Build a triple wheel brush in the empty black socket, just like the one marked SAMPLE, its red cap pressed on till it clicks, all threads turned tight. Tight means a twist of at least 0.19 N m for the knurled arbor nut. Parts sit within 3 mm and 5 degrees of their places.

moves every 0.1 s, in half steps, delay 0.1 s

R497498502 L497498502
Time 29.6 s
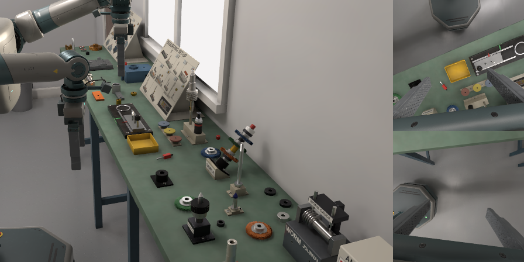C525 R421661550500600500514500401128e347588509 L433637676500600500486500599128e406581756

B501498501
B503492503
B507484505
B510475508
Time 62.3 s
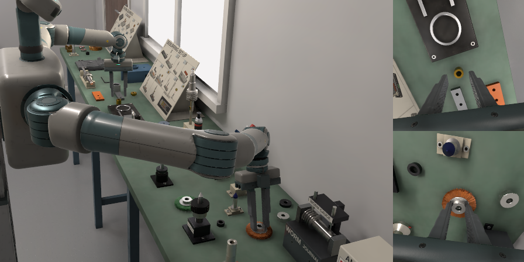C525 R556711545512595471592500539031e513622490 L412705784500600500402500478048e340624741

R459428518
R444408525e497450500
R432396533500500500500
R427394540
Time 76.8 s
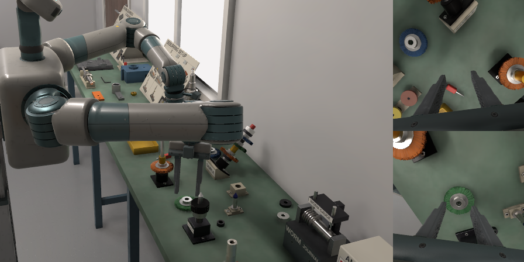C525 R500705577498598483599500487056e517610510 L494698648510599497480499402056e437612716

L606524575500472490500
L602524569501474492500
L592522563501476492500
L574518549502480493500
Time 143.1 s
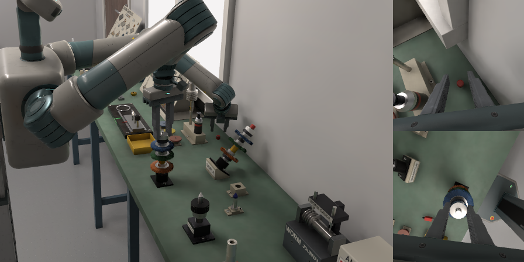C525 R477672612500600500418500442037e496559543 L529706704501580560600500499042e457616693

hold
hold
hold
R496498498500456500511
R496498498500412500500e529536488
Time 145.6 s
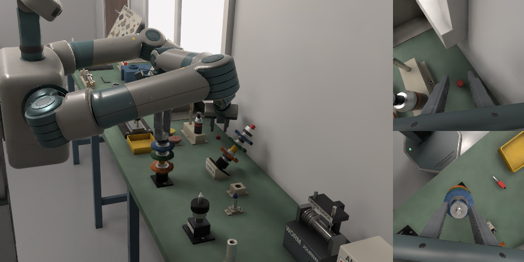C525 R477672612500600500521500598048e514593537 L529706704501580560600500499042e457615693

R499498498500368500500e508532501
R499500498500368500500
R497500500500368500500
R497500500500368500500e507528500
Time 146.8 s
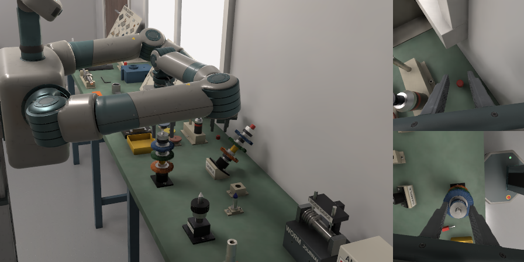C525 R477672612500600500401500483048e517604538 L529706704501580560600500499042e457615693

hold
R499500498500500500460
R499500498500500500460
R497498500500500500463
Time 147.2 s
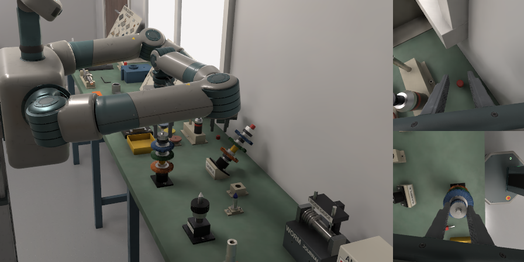C525 R477672612500600500401500483037e517604537 L529706704501580560600500499042e457615693

hold
hold
hold
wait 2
R499500498500546500500
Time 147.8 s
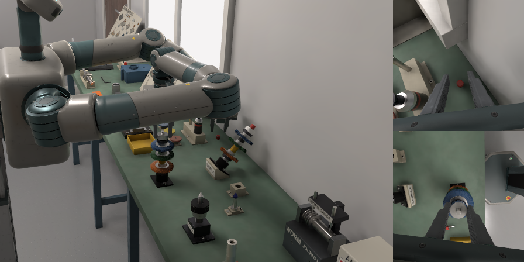C525 R477672612500600500401500483037e516604538 L529706704501580560600500499042e457615693

R499500498500592500500
R499500498500626500500e496480498
R497500500500636500500
R497500500500638500500
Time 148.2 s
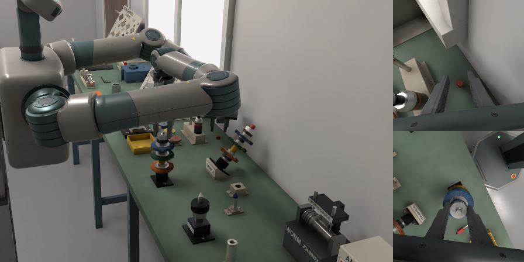C525 R477672612500600500410500543037e516601537 L529706704501580560600500499042e457615693

R497500500500640500500e494474499
R499500498500640500500
R499500498500640500500
R498500497500638500500e493474498
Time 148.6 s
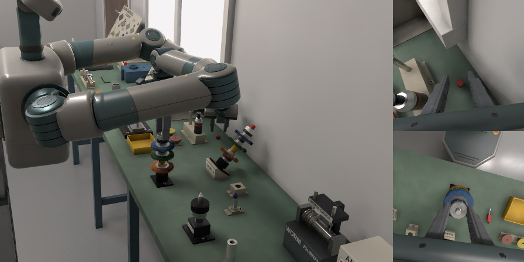C525 R477672612500600500471500596037e515596537 L529706704501580560600500499042e457615693

R498500497500638500500
R497500500500638500500
R497500500500640500500e491470502
R497500500498640501500
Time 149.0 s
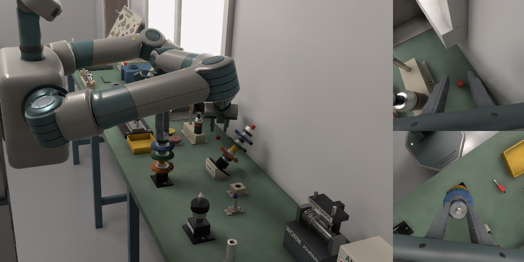C525 R477672612500600500550499587037e513591537 L529706704501580560600500499042e457615693

R499500498500640500500
R499500498500638500500e488468501
R498498497500638500500
R498498497500640500500
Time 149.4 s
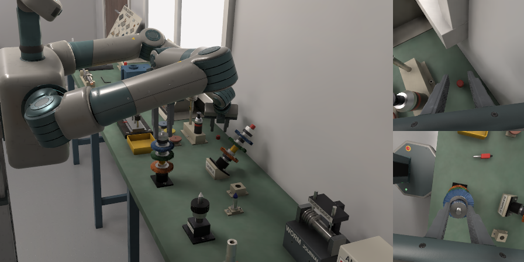C525 R477672612500600500597500522037e511585538 L529706704501580560600500499042e457616693

R499498498500640500500e487466502
R499500498501640502500
R497498500500634500500e485464506
R497498500500608500500
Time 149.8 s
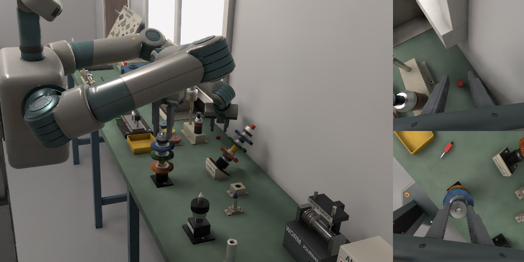C525 R477672612500600500577500436037e509579538 L529706704501580560600500499042e457615693

R497498500500580500500
R499498498501558502500
R499498498501550502500e493488500
R499498498500548500500
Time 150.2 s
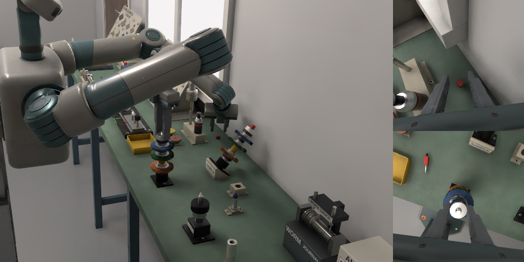C525 R477672612500600500552500415037e507575539 L529706704501580560600500499042e457615693

R497498500500546500500
R497498500500546500500
R497498500500546500500
R496498498500546500500
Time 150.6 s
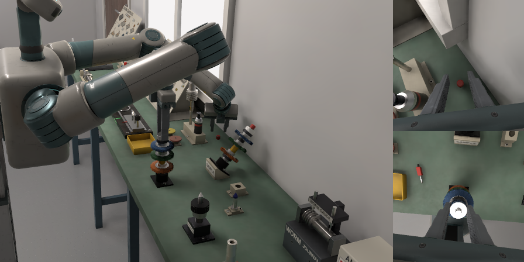C525 R477673612500600500527500404037e505572539 L529706704501580560600500499042e457615693

R498498497500546500500
R498498497500548500500
R499498498500548500500e492486503
R497498500500546500500
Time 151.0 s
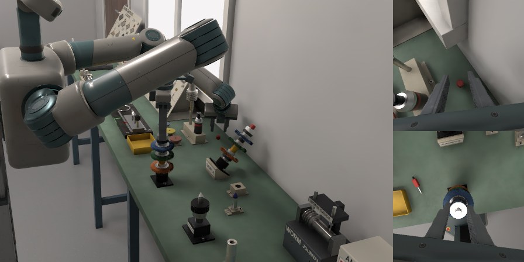C525 R477673612500600500496500400037e504570540 L529706704501580560600500499042e457615693

R497498500500546500500
R497498500500548500500
R497498500500546500500
R496498498500538500500
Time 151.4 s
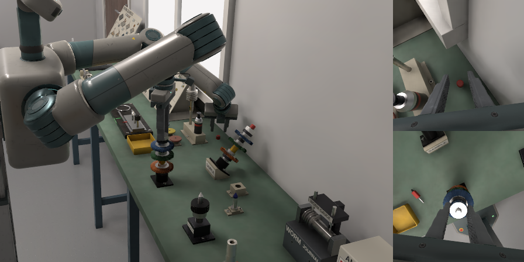C525 R477673612500600500472500404037e502567541 L529706704501580560600500499042e457615693

R496498498500528500500
R497498500500500500500
hold
hold
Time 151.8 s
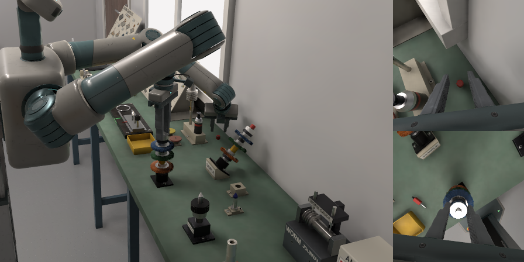C525 R477673612500600500466500406037e502567541 L529706704501580560600500499042e457615693

hold
hold
R499498498500500500525 L497500500
L499508498
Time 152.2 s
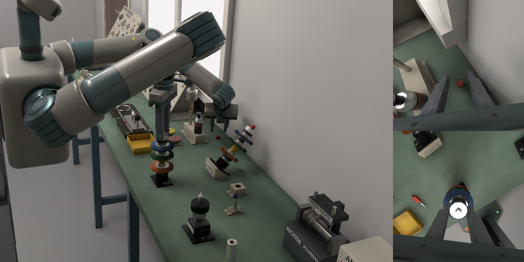C525 R477673612500600500467500406062e502567541 L529706704501580560600500499042e457615693

L499518498
L499526498
L499528498
L499524498
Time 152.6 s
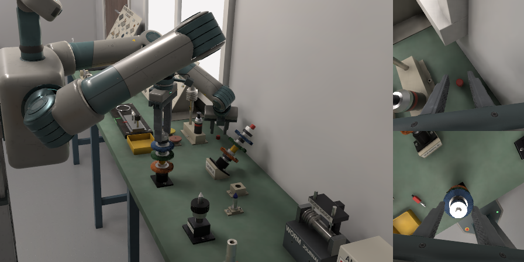C525 R477673612500600500467500406062e502567541 L529711704501580560600500499042e457618693

L499518498
hold
L498506497
hold
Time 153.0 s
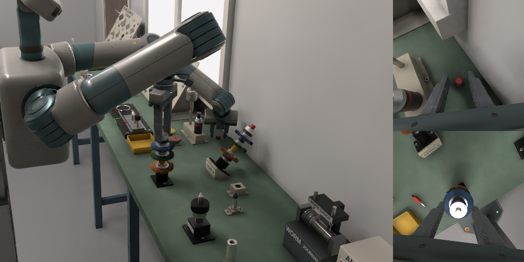C525 R477672612500600500467500406062e502567541 L529713704501580560600500499042e458620692

L499500498500500500460
L497498500500500500460
L497496500500500500460
hold
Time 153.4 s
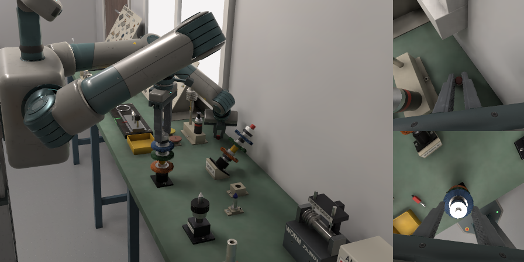C525 R477673612500600500467500406062e502567541 L529713704501580560600500499016e458620692

hold
L499498498
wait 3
R517486492 L493480488500504500500
R539474486 L488460474500510500500
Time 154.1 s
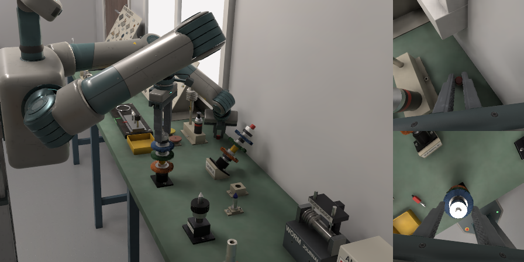C525 R477672612500600500467500406062e502567540 L529713704501580560600500499017e458620692

R570458473 L480434453500518500500
R591452462 L472418436500524500500
R606458448 L464410422500526500500
R612476439e515522414 L458410414500526500500
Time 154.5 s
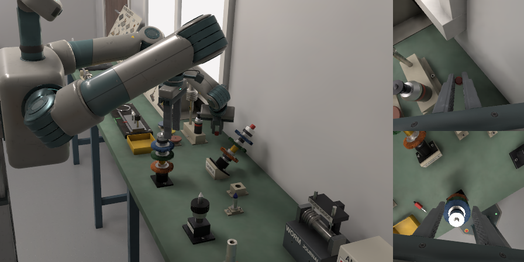C525 R489666608500600500467500406062e504568528 L526702696508580560599499487017e454609696

R607508432e518534421 L453416410501526502500
R601540432e521546432 L449422406500526503500
R588570437e525560446 L447428402500526503500e490436487
R575592444e527566460 L446430401498526501500e492438483
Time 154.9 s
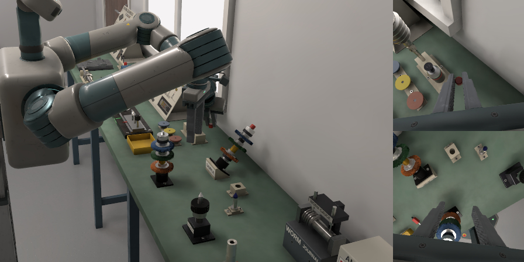C525 R508668597499600500467500406062e507575514 L518688681518579558596500471017e452597696

R559602456e526566475 L442434399498526501500e496442478
R546600465e525564486 L439440398498524501500
R532584476e521554494 L438444397500524503500
R522562483e515540496 L436448395501524502500
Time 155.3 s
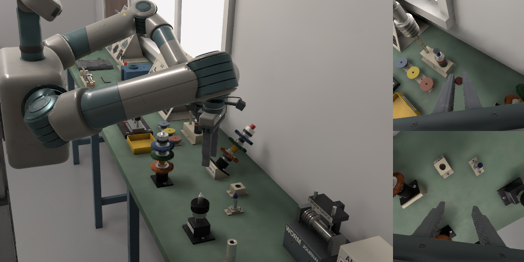C525 R518687588499600500467500406062e511586510 L507676661527580554589499455017e450587692

R511534492 L437450392501524502500
L434456392500522500500
R499502498 L433460390498522501500
L433464390498522501500
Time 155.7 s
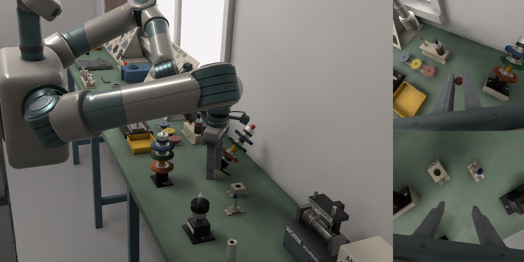C525 R520692587500600500467500406062e512588510 L498669646534579551583500445017e452580684

L432468389498524501500e518466427
L432472389501524502500
L434478395501522502500
L440484403500520503500
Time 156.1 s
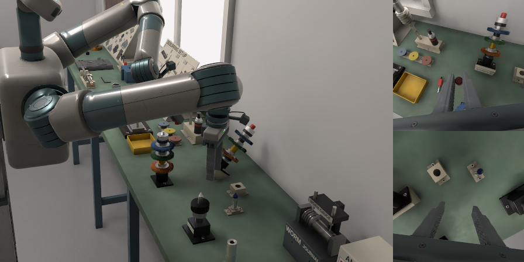C525 R520692587500600500467500406062e512588510 L486664627541579545575500433017e455574671

L452490423498516501500
L465494446498512501500
L478498471
hold
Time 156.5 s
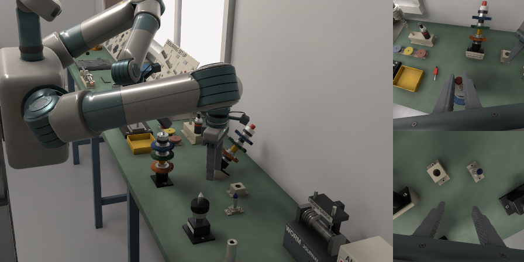C525 R520692587500600500467500406062e512588510 L479662614544580541568500427017e457572662

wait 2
L497498500
hold
R497498502
hold
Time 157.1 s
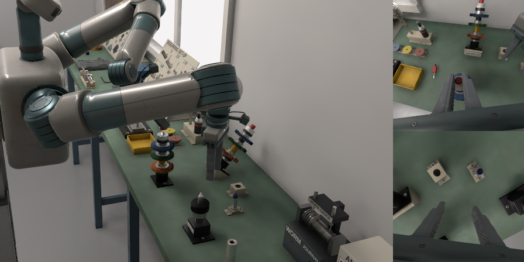C525 R520692587500600500467500406062e512588510 L478662613544580541568500427017e457572661

hold
L497502502
L497506502
L497510502
L497510502
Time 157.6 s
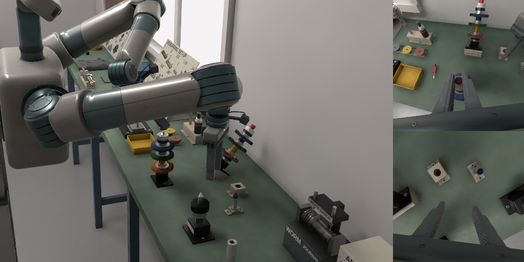C525 R520692587500600500467500406062e512588510 L478663613544580541568500427017e458573661

L497512502
L496512501
L496512501
L497512500
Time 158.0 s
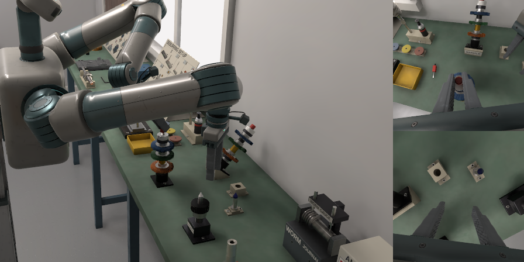C525 R520692587500600500467500406062e512588510 L478665614544580541568500427017e459574661

L498512501
L498514501
L497512502
L497512502
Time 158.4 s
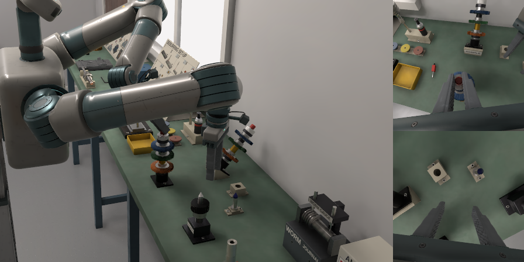C525 R520691587500600500467500406062e512588510 L478667613545579541568500427017e460575660

hold
hold
L497506502498500501525
L496502501
